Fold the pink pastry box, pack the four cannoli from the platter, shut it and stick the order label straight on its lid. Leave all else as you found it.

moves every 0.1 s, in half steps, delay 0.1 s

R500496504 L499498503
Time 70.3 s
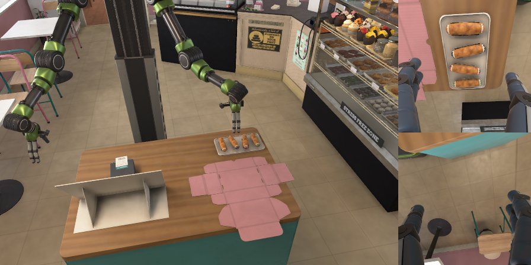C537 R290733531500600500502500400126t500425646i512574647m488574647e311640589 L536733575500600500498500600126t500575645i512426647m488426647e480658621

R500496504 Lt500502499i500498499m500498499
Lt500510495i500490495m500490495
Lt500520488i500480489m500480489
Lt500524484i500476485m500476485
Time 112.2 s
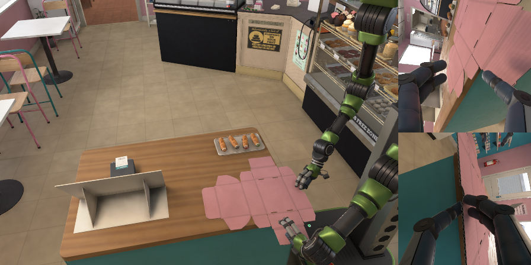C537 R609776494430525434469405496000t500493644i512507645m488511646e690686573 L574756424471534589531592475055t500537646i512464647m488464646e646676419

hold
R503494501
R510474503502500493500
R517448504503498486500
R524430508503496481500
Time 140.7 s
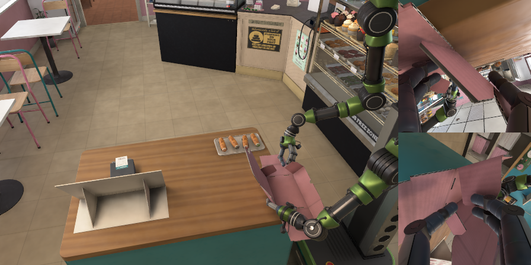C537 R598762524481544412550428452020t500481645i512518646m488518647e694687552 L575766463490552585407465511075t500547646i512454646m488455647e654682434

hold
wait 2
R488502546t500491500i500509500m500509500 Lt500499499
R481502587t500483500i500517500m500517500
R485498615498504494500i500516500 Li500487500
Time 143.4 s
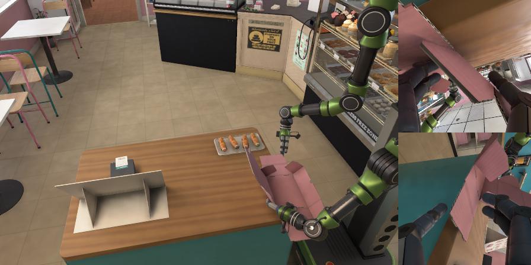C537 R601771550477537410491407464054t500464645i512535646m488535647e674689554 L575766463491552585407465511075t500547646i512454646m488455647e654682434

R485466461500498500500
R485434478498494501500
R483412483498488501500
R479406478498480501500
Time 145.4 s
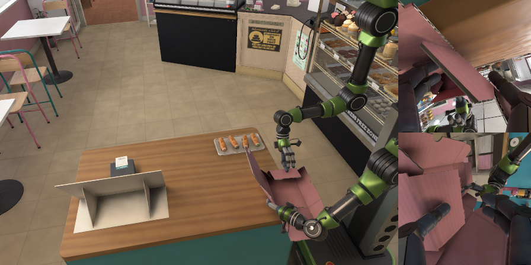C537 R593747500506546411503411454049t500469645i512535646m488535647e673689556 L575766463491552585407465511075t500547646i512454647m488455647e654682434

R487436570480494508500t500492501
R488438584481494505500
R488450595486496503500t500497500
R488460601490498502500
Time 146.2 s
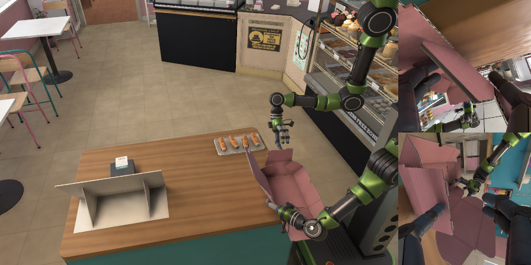C537 R590732527507534406508406467057t500461646i512535646m488535647e671690556 L575766463491552585407465511075t500547645i512454647m488455647e654682434

R582506506551520461500
R587512487556528463500
R587522470554540472500
R583530459543552483500
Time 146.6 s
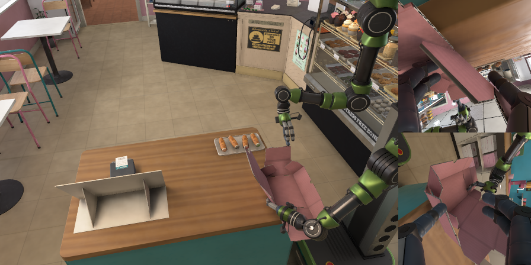C537 R601733531506556417486418444055t500463646i512535646m488535647e680689554 L575766463491552585407465511075t500546646i512454646m488455647e654682434

R575538455522562489500
R562540454500570494500 Lt500501500
R550544452484572493500
R540546448476572488500 Li500488501
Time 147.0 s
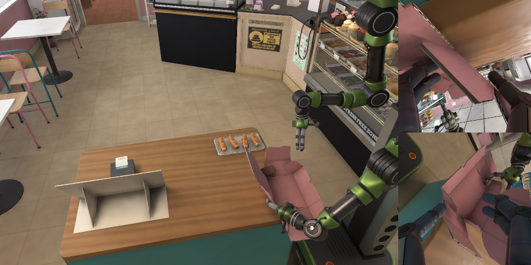C537 R614739524485570430459431440055t500463646i512535646m488535647e700685557 L575766463491552585407465511075t500546646i512454646m488455647e654682434

R532552440473570481500
R525560432473568474500 Lt500499500
R516572421481560469500
R509578419489550466500
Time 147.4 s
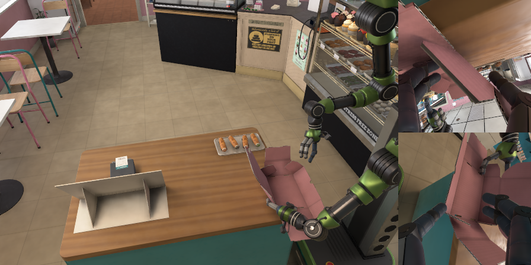C537 R619747514462563432434430473055t500463646i512535646m488535647e711680564 L575766463491552585407465511076t500547646i512455647m488455647e654682434

R502558439494530474500
R500532468 Lt500499500
R497510488
hold
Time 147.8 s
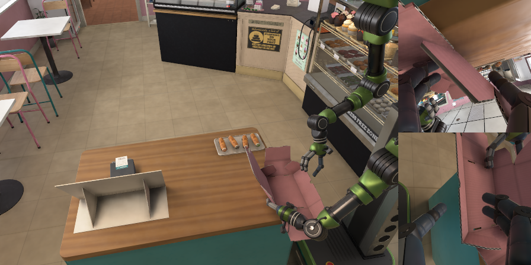C537 R621758503457566438420441492055t500463646i512535646m488535647e704682571 L575766463491552585407465511075t500547645i512455647m488455647e654682434

hold
hold
hold
R496500500 Li500487500
hold
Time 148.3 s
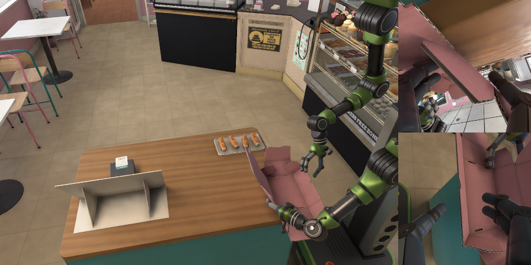C537 R621758503457566438420441492055t500463646i512535646m488535647e703682571 L575766463491552585407465511075t500547645i512455647m488455647e654682434

R496500500
hold
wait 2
R493516488500502504500t500505500i500495500m500495500
R486530475500502506500
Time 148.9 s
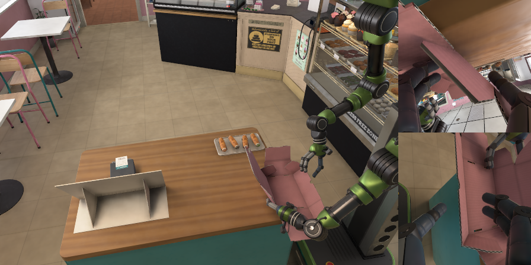C537 R620758503457566438420441492055t500463646i512535646m488535647e703683571 L575766463491552585407465511075t500547645i512455647m488455647e654682434

R482542466499500509500t500505500i500495500m500495500
R483540468499500509500t500506500i500495500m500495500
R482526477500500500500t500506500i500495500m500495500
R482506488502500488500t500506500i500495500m500494500
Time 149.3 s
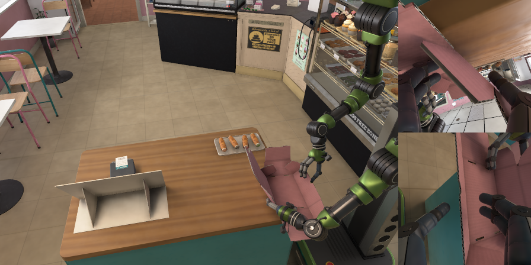C537 R618764498454564438423437493044t500469646i512530647m488530647e698684571 L575766463491552585407465511075t500547645i512455646m488455647e654682434

R483494496502500478500t500506500i500495500m500494500
R482490498503500475500t500506500i500495500m500494500 Li500487500
R482490498503500475500t500506500i500495500m500494500
R482492498503500475500t500506500i500495500m500494500
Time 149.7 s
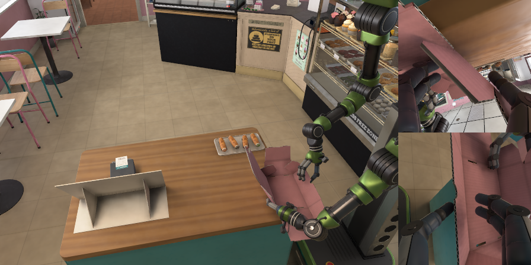C537 R615764496460568439417445493030t500476646i512524646m488523647e694686568 L575766463491552585407465511075t500547645i512455646m488455647e654682434

R482492498501500476500t500501500i500495500m500494500
R482494498501500476500i500495500m500494500
R480494499501498476500i500495500m500494500
R480494497503500475500t500500499i500495500m500494500
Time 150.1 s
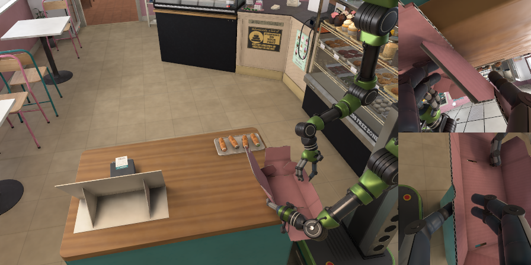C537 R613763496470574440410457492021t500479646i512518646m488516647e688688563 L575766463491552585407465511075t500547645i512455646m488455647e654682434

R480496497502500473500i500495500m500494500 Lt500499501
R480496497503500475500i500495500m500494499
R478498498503500475500i500495500m500494500
R480498499502500478500t500501500i500495500m500495500 Lt500499500
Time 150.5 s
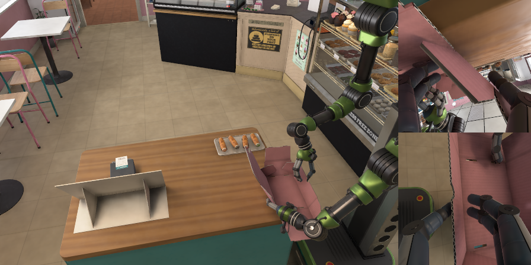C537 R610762496482578441405471491016t500478646i512512647m488509647e679689559 L575766463491552585407465511075t500546646i512454646m488455647e654682434

R485498500502500482500i500495500
Rt500501500i500495500
Rt500505499i500498499m500497499
R498502501500500500500t500514495i500492496m500490495
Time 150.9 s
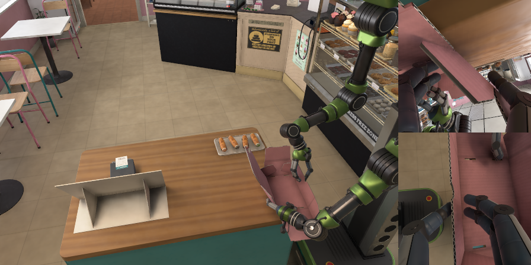C537 R608762496491581442402482491012t500477646i512507647m488505647e673689556 L575766463491552585407465511074t500546646i512454646m488455647e654682434

Rt500525489i500485491m500483490 Lt500500499
Rt500529485i500481489m500480488
Rt500524487i500486492m500482489
Rt500524487i500485492m500481489 Lt500501500
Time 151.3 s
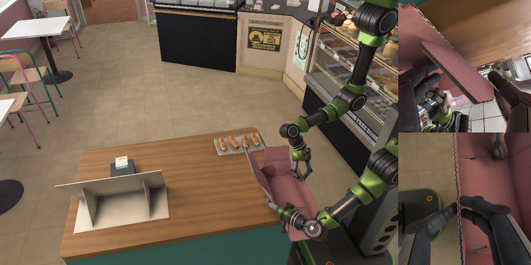C537 R608762496491581442402482491000t500485643i512500643m488499644e673690556 L575766463491552585407465511074t500546645i512455646m488455647e654682434

R498498501
hold
Li500486501
L511514506499498503500t500504500i500482500m500496500
L528510511503490481500t500514500i500472498m500488500
L546504514508478456500t500525499i500463495m500480500
L553494520514468437500t500530497i500453490m500475499
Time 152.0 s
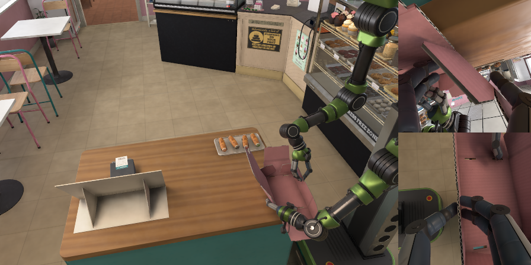C537 R607762496491581442402482491000t500485643i512499643m488499644e673690556 L576766463491552585406468509082t500552645i512455647m488450647e656683435

L541480522515460430500t500533489i500454481m500473494
L523464521517462433500t500534480i500470480m500474488
L519462516516466442500t500532473i500486489m500475485
Rm500480488 L517464510516474453500t500523477i500498498
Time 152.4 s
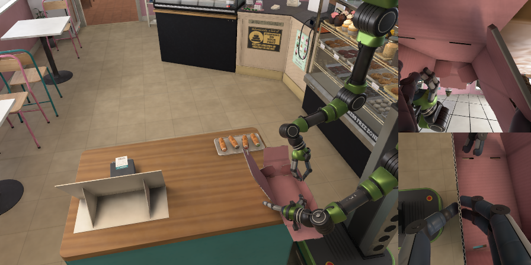C537 R607762496491581442402482491000t500485643i512500643m488499644e673690556 L583764466494547588401508489126t500592635i512402632m488419642e672688441

L516470509513480463500
L517476506511486474500t500506492i500502502
L519482505509492484500t500504495m500498499
R502500499 L523488504507496495500t500502497
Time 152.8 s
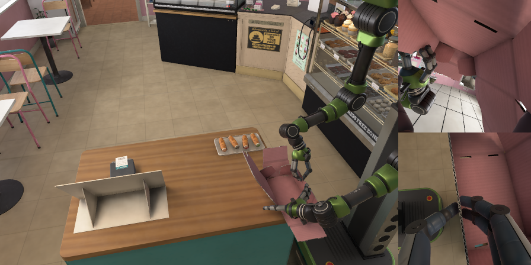C537 R607762496491581442402482491000t500485643i512499643m488499644e673690556 L585758468493541591409533477126t500611619i512400630m488403632e679689444

L524492506505500502500t500501498i500501500
L526498507503504507500t500499500
L527500509499504509500t500498500
L527502509500504511500t500496502
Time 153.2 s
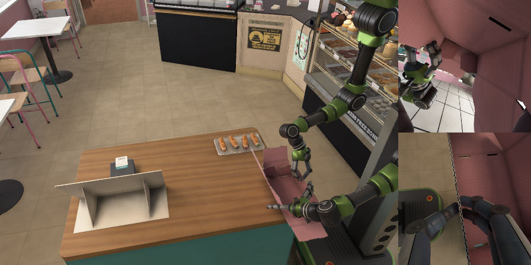C537 R607762496491581442402482491000t500485643i512499643m488499644e673689556 L589756468492538592409535477126t500610620i512401631m488401631e682689445

L527502509500504511500t500499499
L525504509498506512500t500504495
L520508512495506510500
Rt500524488m500479487 L516512509493506514500t500508492
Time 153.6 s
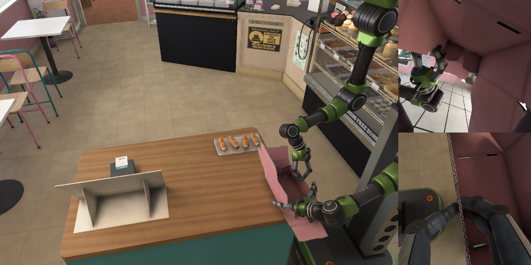C537 R607762496491581442402482491000t500485643i512500643m488499644e673689556 L592757469492539592407530479126t500595632i512402631m488401631e686690446

L516516507490508517500t500510491
L513522501484512524500t500511490
L512528497479516528500t500513489
L507528495476516527500t500513489
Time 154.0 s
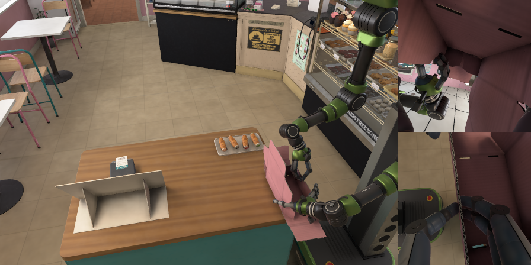C537 R607762496491581442402482491000t500485643i512500643m488499644e673689556 L594759470492543590404519482126t500595632i512402631m488401631e688690446

L502522495476514522500t500513489
L498516494479512517500t500511490
L498516494480512514500
L496514495t500506493
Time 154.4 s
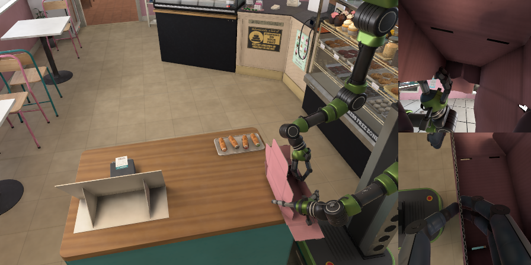C537 R607762496491581442402482491000t500485643i512500644m488498644e673689556 L595762468492552585401506487126t500602628i512402631m488401631e688689447

L497510497492506507500t500502498i500501501
Lt500497502i500504502m500503502
Lt500498502i500504503
hold
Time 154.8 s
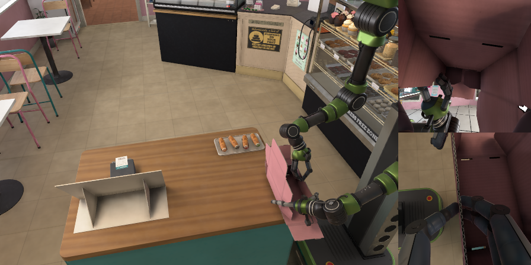C537 R607762496491581442402482491000t500485643i512500644m488498644e673689556 L594764467493559581400501490126t500601628i512402632m488402631e688689447

Li500501501
Lt500489509i500504504m500504504
Lt500484511m500506505
Lt500487509i500506505m500512507
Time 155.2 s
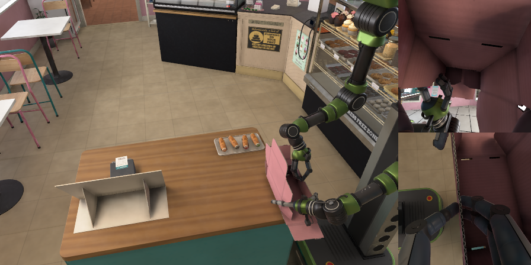C537 R607762496491581442402482491000t500485643i512500644m488498644e673689556 L594764467493559580400501490126t500599630i512403632m488404633e688690447

Lt499495503i501507505m500512507
Lt499501499i501506505m500512507
Lt498502498i502504503m500512506
Lt497501500i502502502m500512506
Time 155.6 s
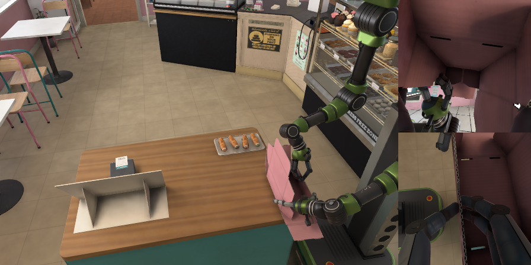C537 R607762496491581442402482491000t500485643i512500644m488498644e673689556 L594764467493559580400501491126t500590636i512405634m488412638e688689447

Lt497497502i503501501m500509505
Lt496495503i503501501m501507503
Lt496494503i503502501m501506503
hold
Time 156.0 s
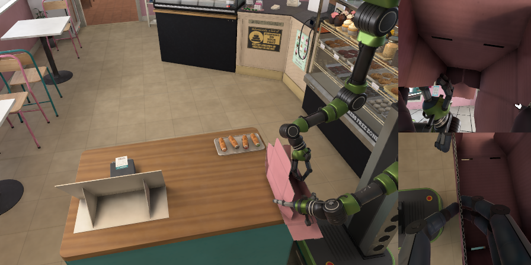C537 R607762496491581442402482491000t500485643i512500644m488498644e673689556 L595764467494559581400502491126t500590636i512404634m488414640e688690446

hold
Rt500523489i500484490m500479486
hold
Rt500514494i500490494m500487492
Rt500503499i500498499m500498499
Rt500499500i500501500m500501500
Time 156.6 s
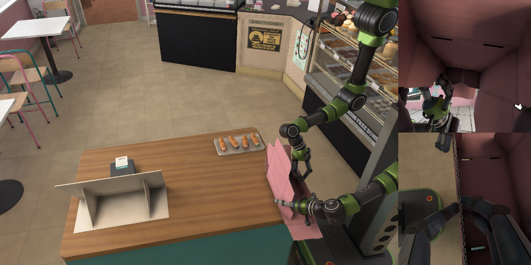C537 R607762496491581442402482491000t500484643i512501644m488499644e673689556 L594764467494559581400501491126t500588637i512405634m488414639e688690446

Rt500498500i500502500m500502500
Rt500497500i500503500m500503500
Rt500494500i500510500m500509500
Rt500482501i500523502m500524501
Rt500477501i500529502m500526502
Rt500483501i500524502m500526502
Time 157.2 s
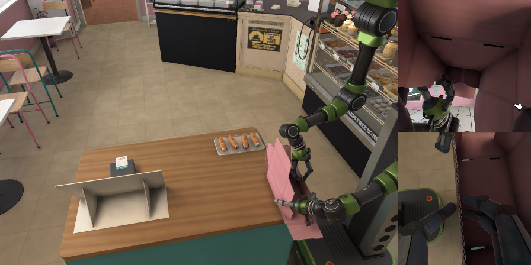C537 R607762496491581442402482491017t500476644i512511644m488509645e673689556 L594764467494559580400501491126t500588637i512405634m488414639e688689446

Rt500494501
Rt500502500
Rt500504500m500504500
R502494506
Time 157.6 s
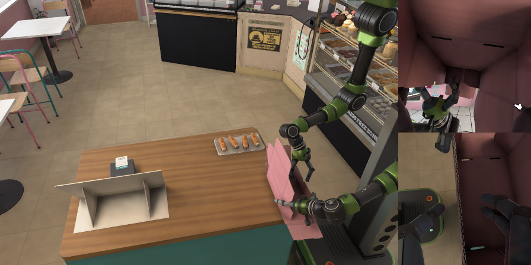C537 R607762496491581442402482491056t500461645i512534646m488533647e673689556 L594764468494559580400501491126t500588637i512405634m488414639e688690446

R502478516i500501500
R505460528m500501500
R506450536
R509452539494494507500 L498506501
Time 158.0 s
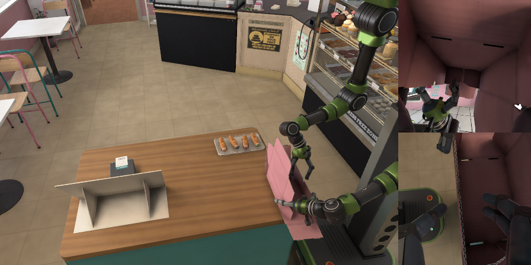C537 R608759498491581442402482491055t500463645i512535646m488535647e674689557 L594764467494559580400501491126t500588637i512405634m488414639e688690446

R510460541483480522500 L494506500501498504500
R514468546471466535500 L490506497501498502500
R515472550464454544500 L486508497501496502500
R516474556464450546500 L486508497503496501500
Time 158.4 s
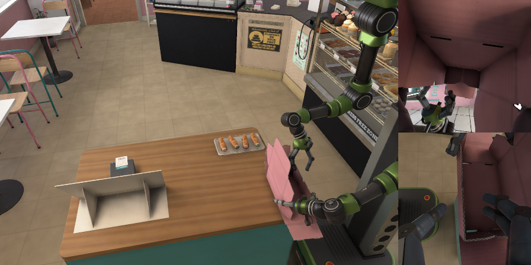C537 R609751505489574434406471484055t500463645i512535646m488535647e681689558 L594764467493559580400502490126t500588637i512404633m488414639e688690446

R513478559467446547500 L486508497502496499500
R507482568469446547500 L486508497
R498486582469446547500 L483508496501496502500
R491490598467454543500 L486508497
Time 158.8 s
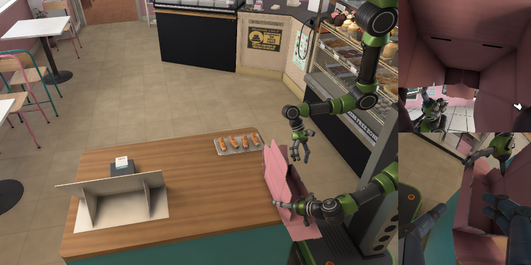C537 R612746515494555417426442467055t500463645i512535646m488535647e686688556 L592764467493559580401505488126t500587637i512404633m488413638e686689446

R490496616466474539500 L490508497501498504500
R486502624467496537500
R474512626469520540500
R455526615473530545500 Lt500495503
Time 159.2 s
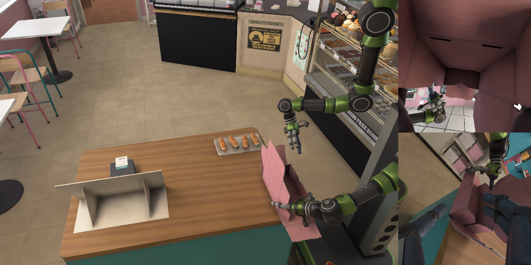C537 R610745531500539408447422467055t500463645i512535646m488535647e681689552 L590764466492559580401506486126t500587638i512404633m488412638e685689446

R426540590479520556500 Lt500492504
R404550555489498560500 Lt500490505i500503503
R391552513497472559500 Lt500491504i500504503
R394548471504452548500 Lt500492504i500505504m500509505
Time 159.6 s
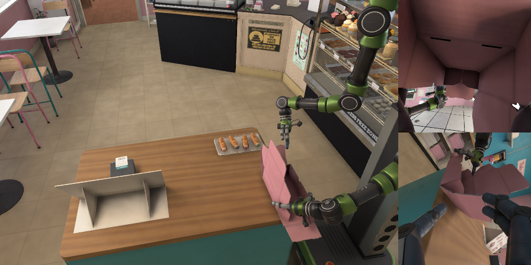C537 R599750550480518404474404487055t500463645i512535646m488535647e670690556 L590764466492559580401506486126t500582640i512404633m488412638e685689446

R403542433506438538500 Lt500492503m501509505
R422532421508440527500
R451518440508458516500
hold
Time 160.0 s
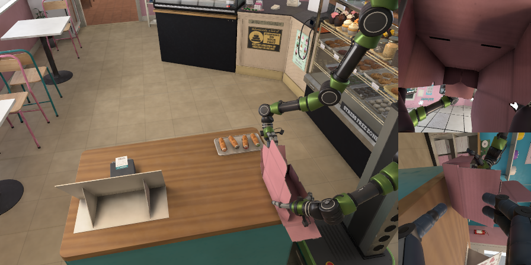C537 R583758542508517402504402483055t500463645i512535646m488535647e647686565 L590764466492559580401506486126t500578642i512405634m488412638e685689446

hold
L503506501
hold
hold
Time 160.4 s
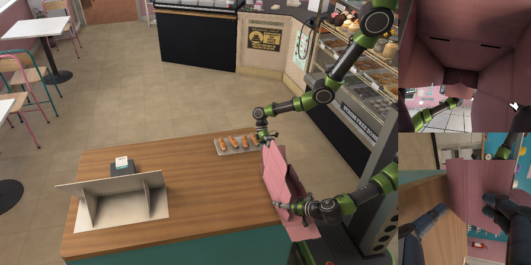C537 R580759539516520403509402481055t500463645i512535646m488535647e642684565 L590764466492559580401506486126t500577642i512406635m488411637e685689446

hold
R503498497
R506498498
R506498498
